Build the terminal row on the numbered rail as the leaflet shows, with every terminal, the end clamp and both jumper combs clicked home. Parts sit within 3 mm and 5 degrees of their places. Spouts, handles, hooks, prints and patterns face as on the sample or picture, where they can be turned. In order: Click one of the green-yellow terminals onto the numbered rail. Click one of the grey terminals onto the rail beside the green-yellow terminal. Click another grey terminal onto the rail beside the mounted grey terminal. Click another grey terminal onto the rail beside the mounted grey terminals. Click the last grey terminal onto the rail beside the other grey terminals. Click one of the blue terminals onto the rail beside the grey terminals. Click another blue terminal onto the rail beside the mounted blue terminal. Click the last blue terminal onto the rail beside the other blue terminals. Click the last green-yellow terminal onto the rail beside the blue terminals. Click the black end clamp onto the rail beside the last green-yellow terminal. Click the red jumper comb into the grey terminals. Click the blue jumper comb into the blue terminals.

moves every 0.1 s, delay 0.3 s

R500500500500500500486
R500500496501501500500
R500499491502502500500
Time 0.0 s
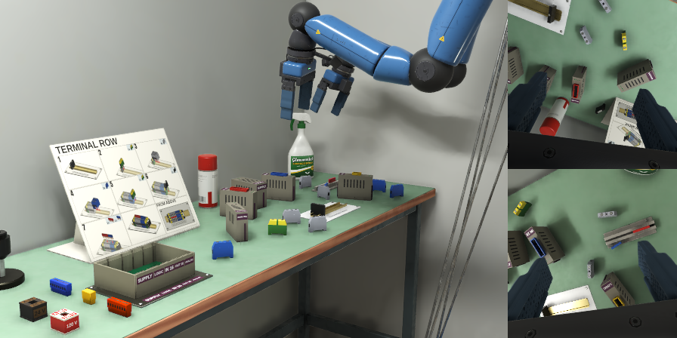C512 R558556773465593513571517568094e637520714 L528544659493598520454515412094e598515612

R500499482503503500500
R500498473505505500500
R499498463506507501500
R499498456507508501500
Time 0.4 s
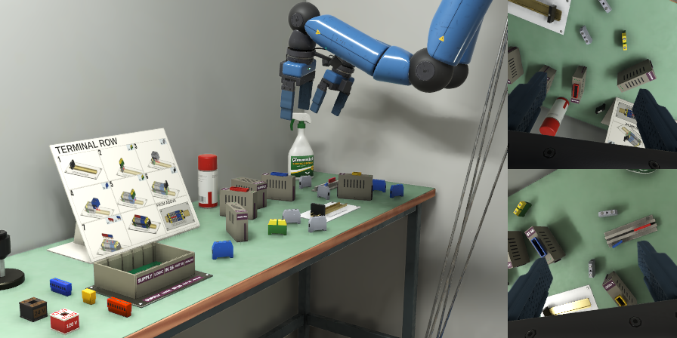C512 R558556770465593516573516567086e638520713 L528544659494598520454515412094e598515612

R499498454508509501500
R499498453508509500500
R500498453508509500500
R500499453508509501500
